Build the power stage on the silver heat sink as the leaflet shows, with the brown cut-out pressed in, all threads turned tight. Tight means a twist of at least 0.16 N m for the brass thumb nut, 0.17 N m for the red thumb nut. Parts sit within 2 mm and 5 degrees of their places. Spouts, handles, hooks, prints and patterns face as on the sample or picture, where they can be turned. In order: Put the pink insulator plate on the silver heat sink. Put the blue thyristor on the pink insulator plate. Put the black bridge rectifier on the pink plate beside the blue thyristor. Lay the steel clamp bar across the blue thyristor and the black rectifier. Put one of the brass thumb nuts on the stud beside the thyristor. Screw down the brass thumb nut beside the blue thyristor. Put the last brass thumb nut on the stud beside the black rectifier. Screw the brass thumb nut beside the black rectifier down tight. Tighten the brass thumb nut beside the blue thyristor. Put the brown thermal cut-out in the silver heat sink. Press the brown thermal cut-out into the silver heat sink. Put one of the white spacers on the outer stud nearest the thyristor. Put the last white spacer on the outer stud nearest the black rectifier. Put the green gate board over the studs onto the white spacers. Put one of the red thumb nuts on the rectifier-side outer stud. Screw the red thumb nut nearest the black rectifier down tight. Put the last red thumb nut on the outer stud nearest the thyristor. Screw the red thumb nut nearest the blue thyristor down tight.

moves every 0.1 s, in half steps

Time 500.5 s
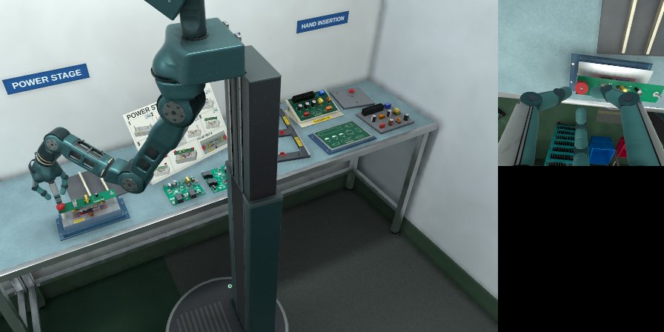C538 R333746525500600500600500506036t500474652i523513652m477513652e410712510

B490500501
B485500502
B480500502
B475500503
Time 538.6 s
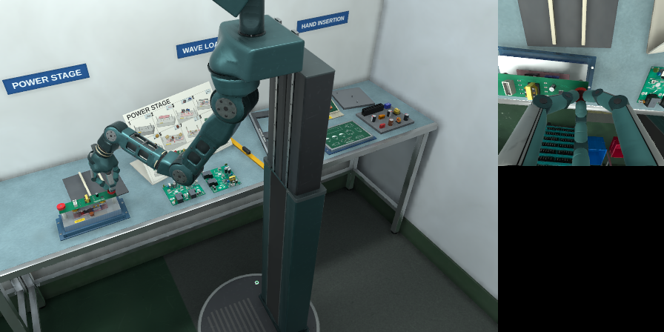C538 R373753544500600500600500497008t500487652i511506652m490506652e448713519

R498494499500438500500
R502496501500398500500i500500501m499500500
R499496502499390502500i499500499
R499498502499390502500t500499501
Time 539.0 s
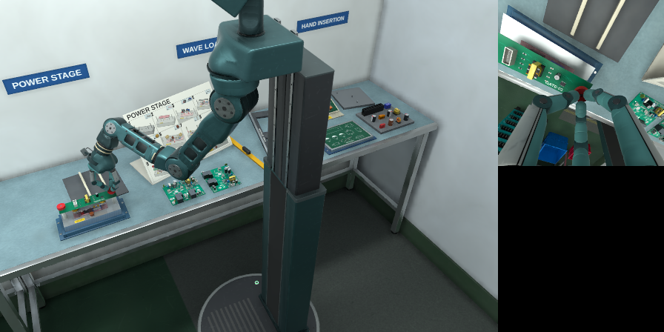C538 R373752544501600500584499554010t500488652i512507653m489507653e445709524

R499500502500390500500
R497504500500390500500
R497506500499404502500
R500512500499480502500
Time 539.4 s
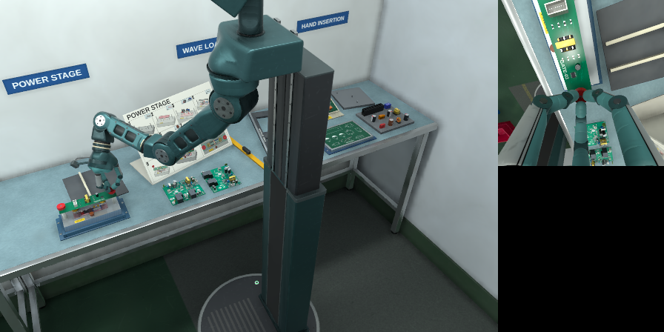C538 R372752544500600500521500598010t500487653i511506652m489506652e435700530

R503516500500562500500
R504516498501604498500
R504516498498614499500m500500501
R503516497498614499500
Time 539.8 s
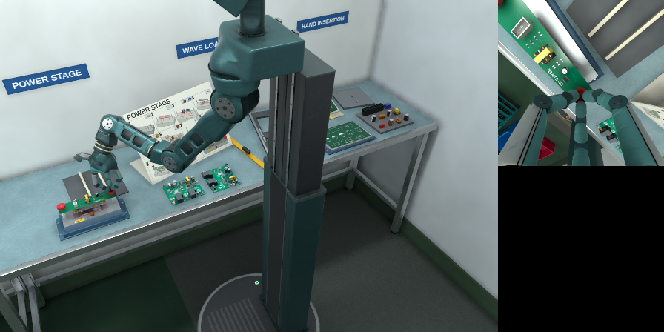C538 R373753544500600501573500569009t500487653i511506652m490506652e443707526

R503514497500614500500m499501501
R501508496500614500500
R498500496499598502500i501500502m498501502
R497496497500522503500t500501499
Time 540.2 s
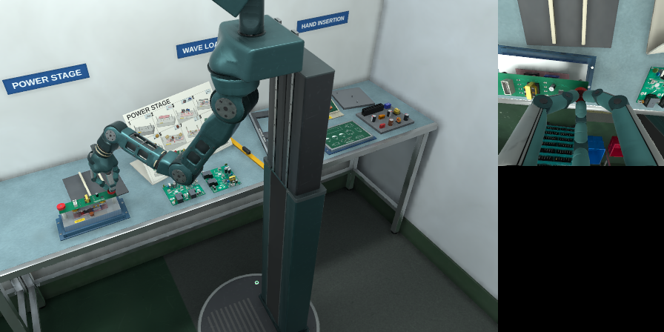C538 R373753544501600500600499498009t500487653i511506652m490506652e448713519

R498494499502440501500
R499496502500400500500
R497498503499392502500i500500499m501500499
R497498503499390502500t500499501
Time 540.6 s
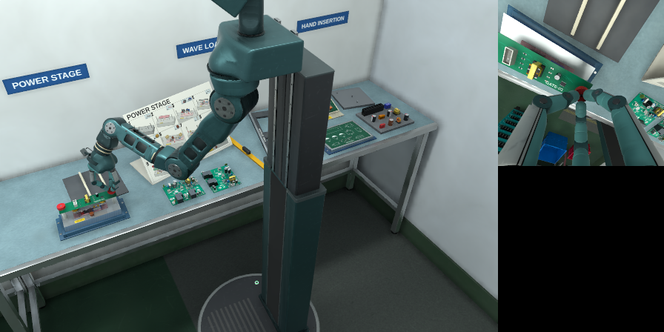C538 R373752544501600500584499554010t500488652i512507653m488507653e444709524

R499500502499390502500
R498502499500390500500
R498506499500406500500
R500510500499482502500
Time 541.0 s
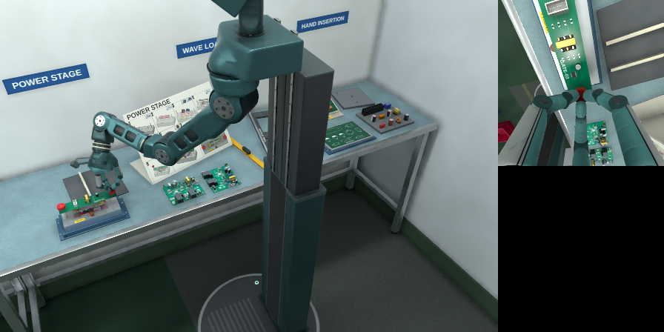C538 R373753544500600501522499598010t500487653i511507652m489506652e435700530

R503516500500562500500
R506516500500602500500
R504516498500612500500i500500501
R503516497498614499500
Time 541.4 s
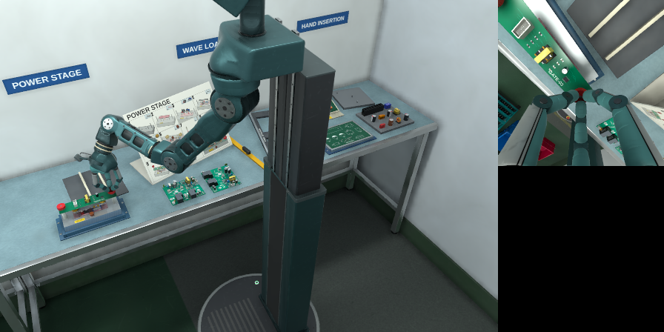C538 R373753544499600501572500569008t500487653i511506652m490506651e443708526

R503514497498614499500
R501508496500614500500t500501499m498501501
R498500496499598502500m498501501
R498496496499522502500m498501502
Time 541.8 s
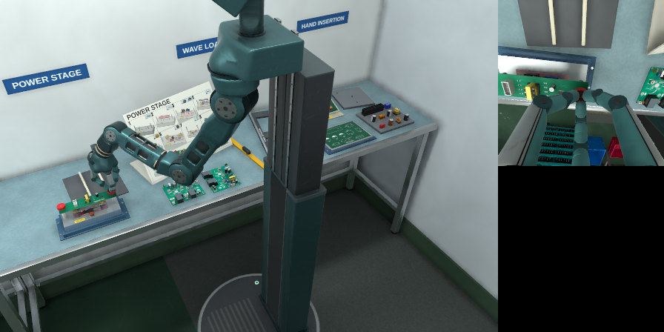C538 R373753544501600500600499498008t500488652i511506652m489506652e448713519

R498494499500440500500
R499496502500400500500m501500500
R497496503499390502500t500499501
R499498502499390502500
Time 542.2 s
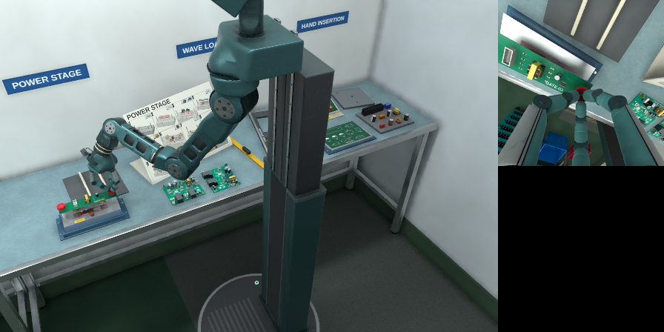C538 R373752544501600500584499555009t500488652i511506653m488507653e444709524

R499500502499390502500
R497504500500390500500
R498506499500404500500
R501510498499482502500
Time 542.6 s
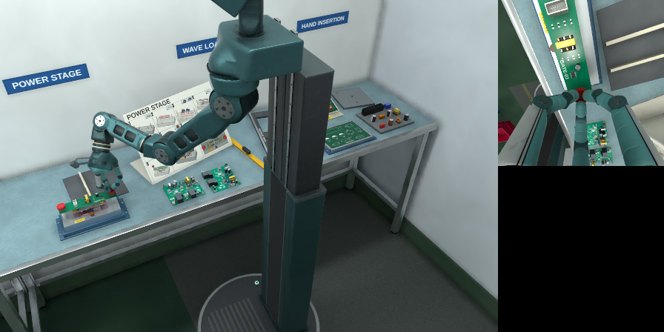C538 R372753544500600501521499598009t500487653i511506653m489506653e435699530

R503516500500564500500
R506516500500604500500
R504516498500612500500i501501500
R503516497498614499500
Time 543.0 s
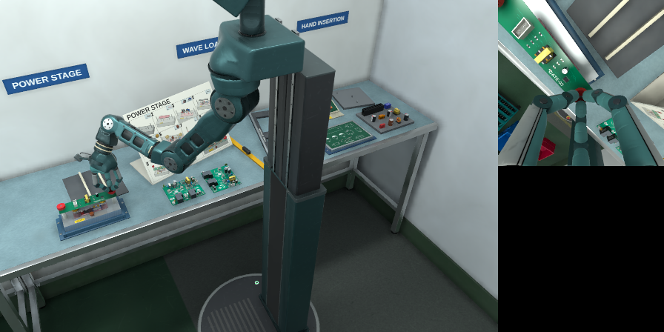C538 R373753544500600501572500569008t500487653i511506652m490506652e443708526

R503514497498614499500m498501501
R501508498500614500500
R498500499499598502500i501501501
R497496497500522503500
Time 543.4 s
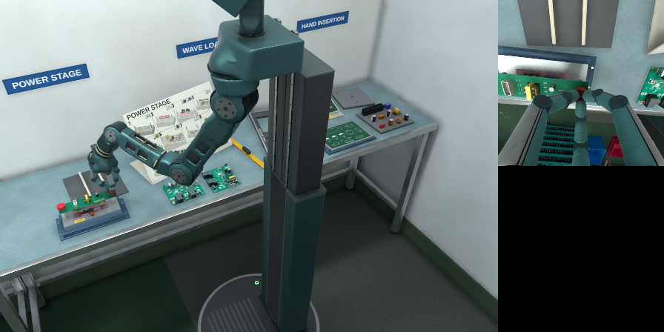C538 R373753544501600500600499498009t500487653i511506652m490506652e448713519

R497494497502440501500t500501499i501501501m498501501
R499494502500400500500i500500501
R500496503499390502500m501500500
R500498503499390502500i499500500
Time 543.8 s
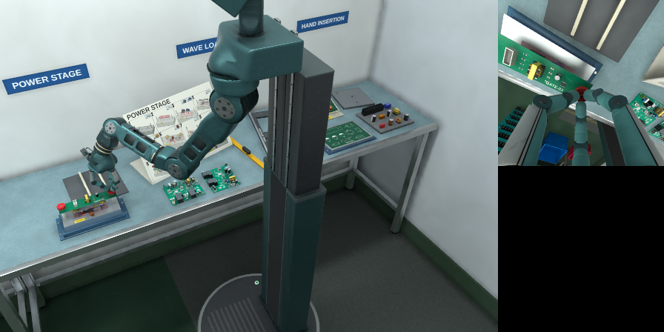C538 R373752544501600500584499554010t500488652i512507653m488507653e445710524

R499500502500390500500t500499501
R497504500500390500500
R498508499499404502500
R500510500499480502500
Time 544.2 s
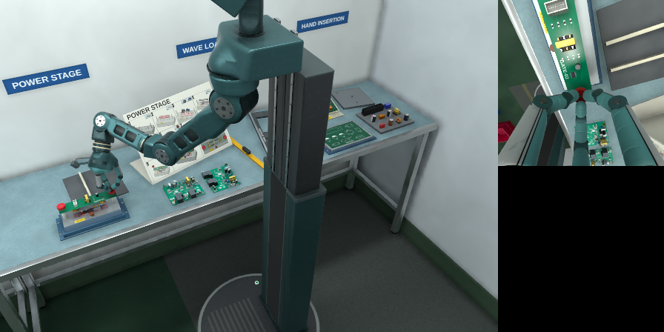C538 R373753544500600500521500598009t500487653i511506653m489506652e435700530

R503516500500564500500
R504516498501606498500
R504516498500614500500
R503516497498614499500m498501501
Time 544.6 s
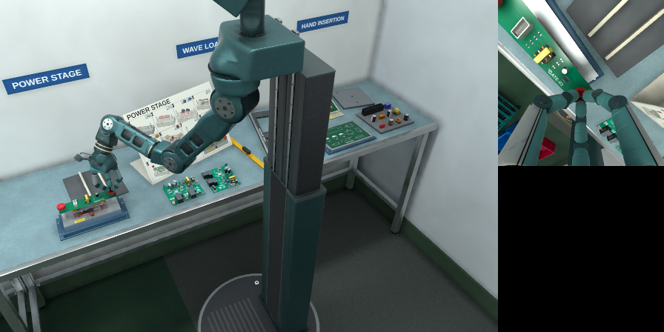C538 R373753544500600501573500569008t500487653i510506652m490506652e443708526

R503514497498614499500
R500508497500612500500i501501501
R498502496499604502500
R497500497500568503500t500500499
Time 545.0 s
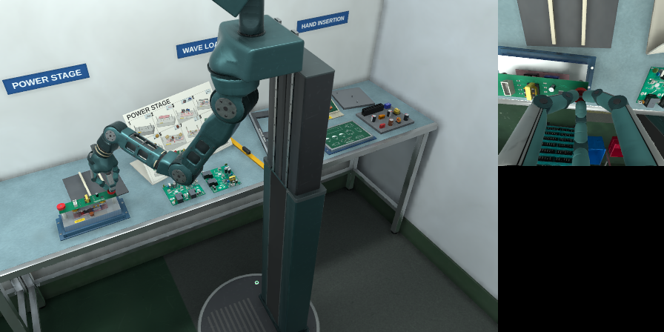C538 R373753544501600500600499496008t500487653i511506652m490506652e448713519

Ri502501501m498501501
Rm498501501
hold
R500500500500494500500
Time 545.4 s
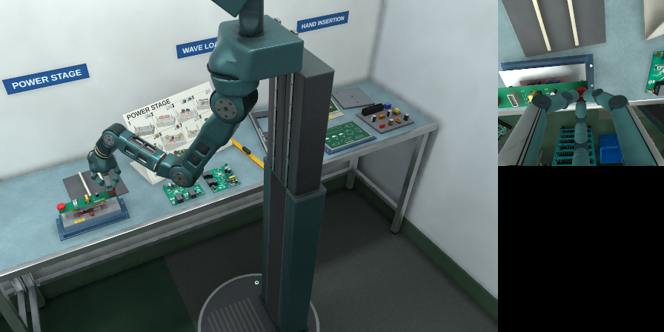C538 R373753544500600500599500485009t500487652i511506652m489506652e449714518

R500498500500456500500
R500496500500414500500
R500496500500394500500i499500500
R499496502499390502500m501500500
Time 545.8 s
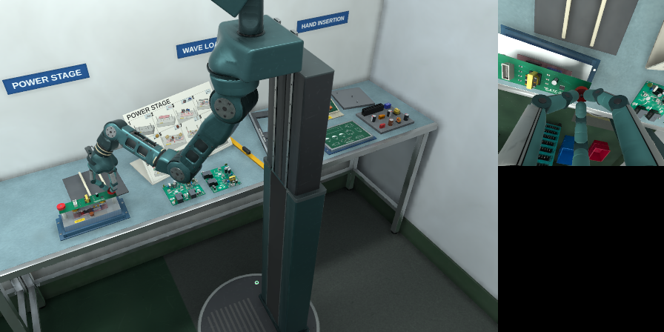C538 R373752544501600501593499536011t500487652i512507653m488507653e446711522

R499498502499390502500
R499500502500392500500
R497504500500390500500t500500501
R497506500498404499500
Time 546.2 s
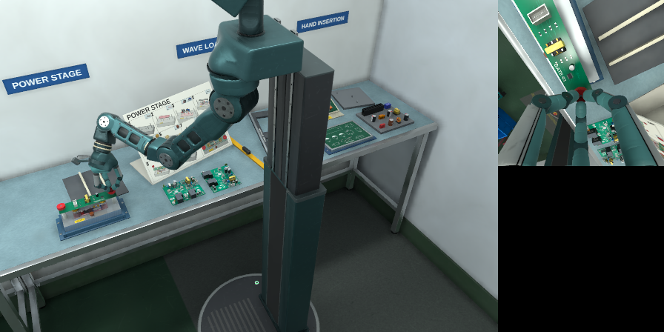C538 R373753544500600501537499593010t500487652i511506653m488507653e437702529

R500510500498480499500
R503516500500564500500
R504516498500604500500
R504516498500612500500
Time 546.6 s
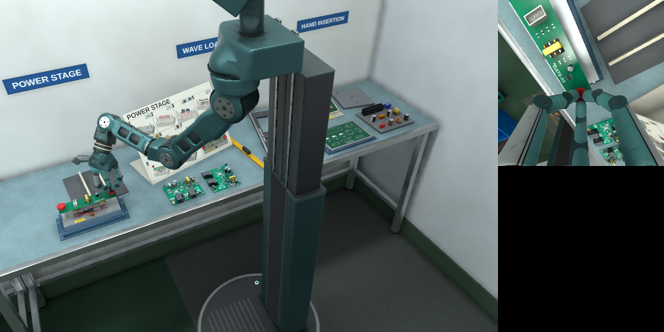C538 R373753544500600501557499582008t500487653i511506652m490506652e440705528

R503516497500614500500
R503514497500614500500
R500508497499614502500
R497502497499598502500i501501501
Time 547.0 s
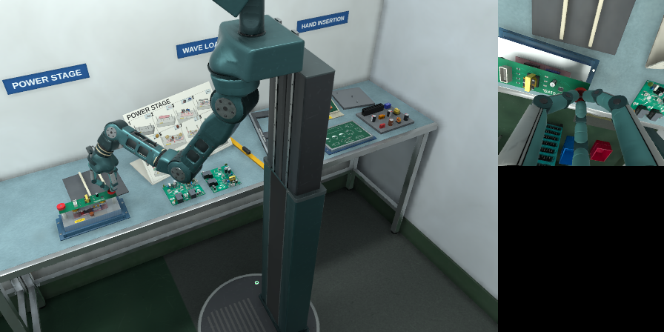C538 R373753544501600500599499514008t500487653i510506652m490506652e448713520

R497496497499522502500m498501501
R497494497502440501500
R499496502502400501500
R499496502499390502500m501500500
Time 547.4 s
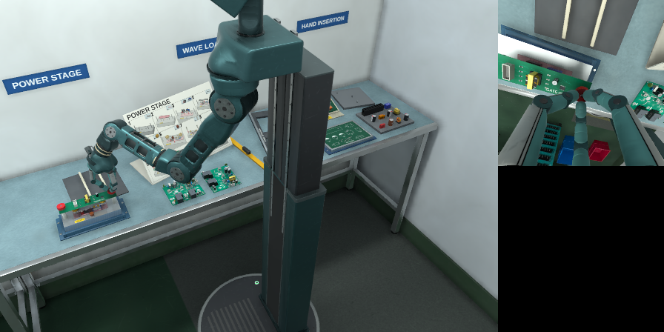C538 R373752544501600501593499536010t500487653i511507653m488507653e446711522

R499498502499390502500
R499500502500390500500
R499504502500390500500
R498506499499404502500
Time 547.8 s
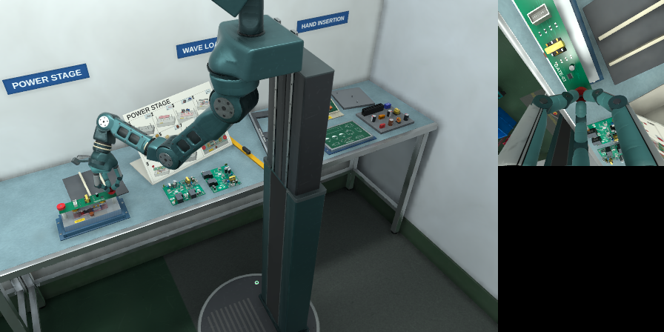C538 R373753544500600501537499593010t500487653i511507653m489506653e437702529

R501510498500482500500
R503516500500564500500
R503516500500604500500
R504516498498612499500m499500500
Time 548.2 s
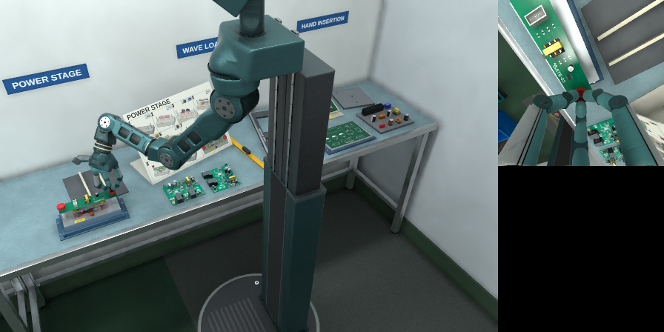C538 R373753544499600501549500587009t500487653i511506652m490506652e440705528

R501516498498614499500
R503514497498614499500
R501508496500614500500i500500501m499501501
R498500496500598503500
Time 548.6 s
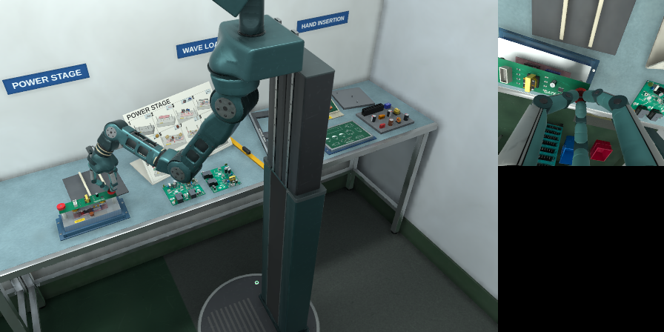C538 R373753545501600500599499514009t500487653i511506652m489506652e448712520

R498496496500522503500t500500499
R498494499500440500500
R499496502500400500500
R497496503499390502500
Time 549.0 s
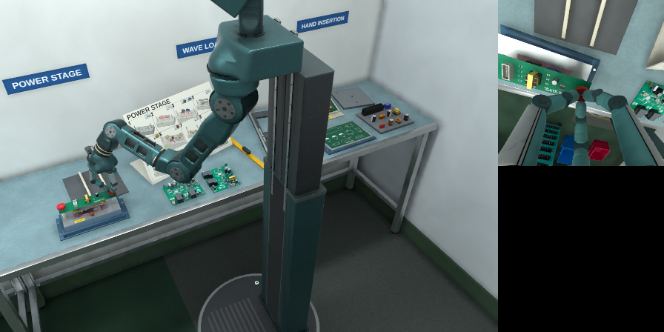C538 R373752544501600501593499536010t500487652i511506653m489507653e446711522

R499498502499390502500
R499500502499390502500
R498504499500390500500t500500501
R498506499500404500500
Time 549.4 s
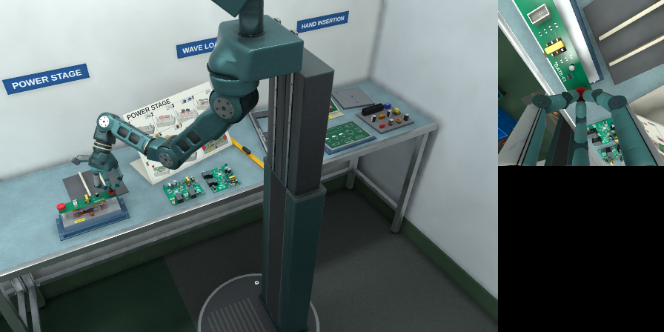C538 R373753544500600501537499593010t500487652i511506653m489507653e437702529

R500512500500480500500
R503516500500564500500
R506516500500604500500i501501500
R504516498500612500500m500500501
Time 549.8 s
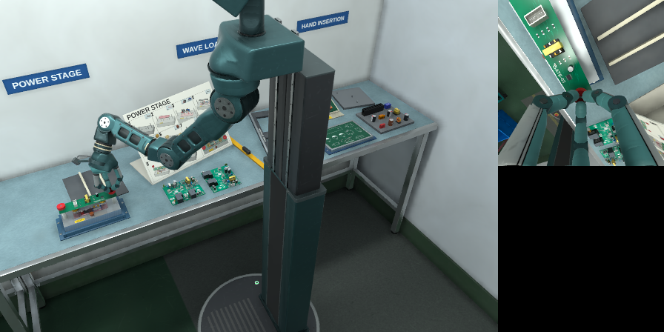C538 R373753544500600501557499582008t500487653i510506652m490506652e440705528

R501516498498614499500i502501501
R501514498500614500500
R500508497500614500500
R497500497500598503500
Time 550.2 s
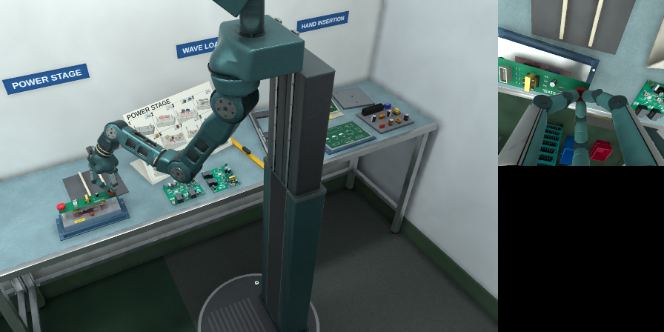C538 R373753544501600500599499514008t500487653i510506652m490506652e448713520

R497496497500522503500t500501499i503501502m498501502
R498494499500440500500m498501502
R500496503500400500500m499501501
R497496503499390502500t500499500i499500499m500500499
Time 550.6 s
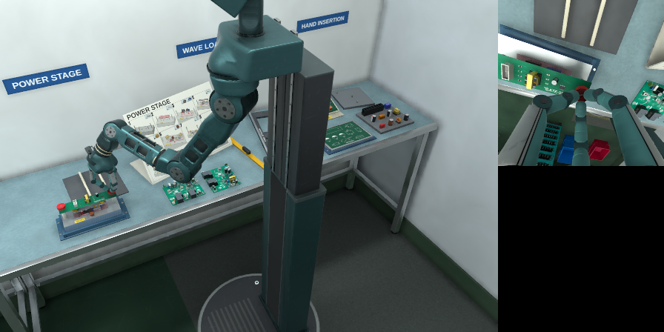C538 R373752544501600500593499536010t500488652i512507653m488507654e446711522

R499498502499388502500
R499500502499390502500
R497504500500390500500
R497506500500406500500
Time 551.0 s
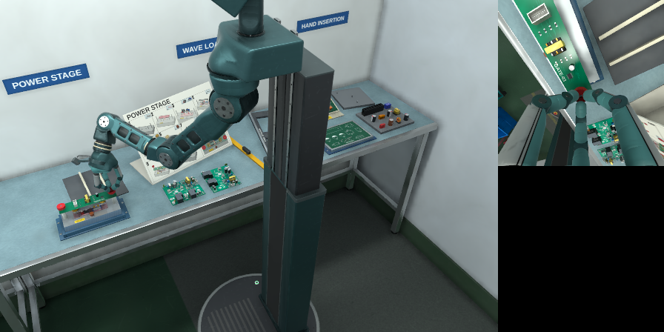C538 R373753544500600501537499593010t500487652i511507652m489506652e437702529

R500510500499482502500
R503514500500562500500
R504516498500604500500
R503514497500612500500t500501500
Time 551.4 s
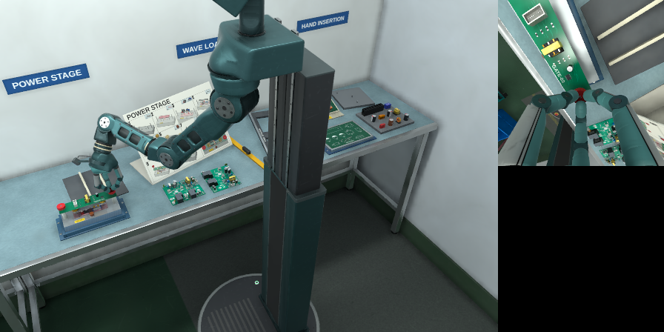C538 R373753544500600500557500582009t500486652i512507652m491505651e440705528

R501514496500614500500m498501502
R501512496500614500500
R500506497500612500500i499499500m497502503
R497500497500598500500m496502503
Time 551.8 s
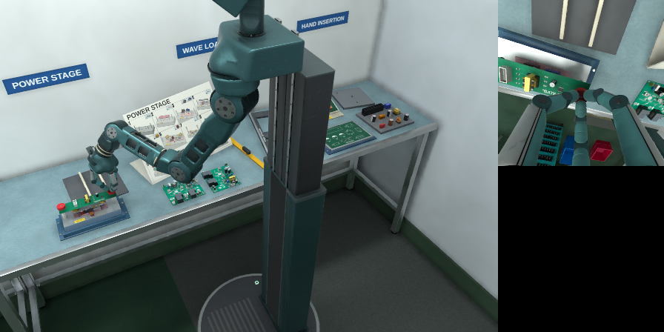C538 R373753544501600500599499514009t500487652i512507653m491505651e448713520

R497496497502522501500
R497494497500440503500m495503503
R498494499499400502500i497498499
R499496502499392502500m498501501
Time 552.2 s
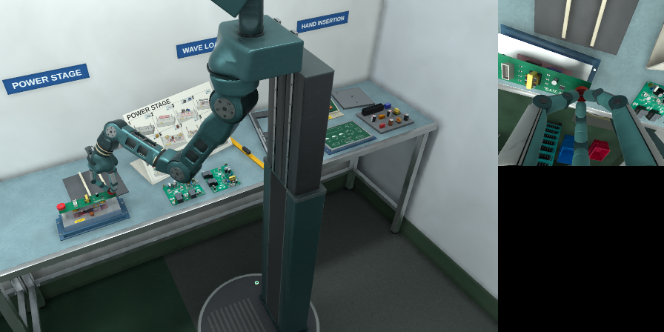C538 R373752544501600500596499527011t500487652i512507653m487507654e446711522

R499498502502390501500i499500500m501499499
R499500502500390500500m502499498
R497504500500390500500
R497506500499398502500m501499499
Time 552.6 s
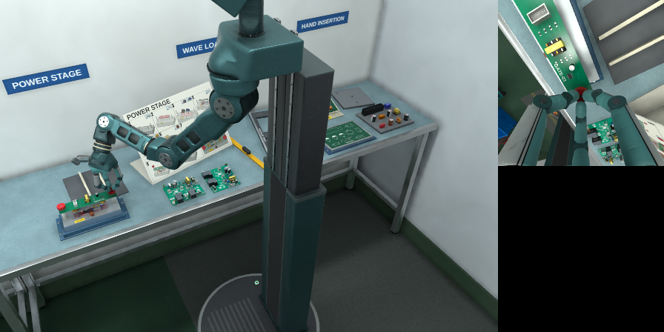C538 R373752544500600501547499588009t500487652i510506653m488507653e437702529

R498504499497436500500
R500502500498476499500i501501500
hold
hold
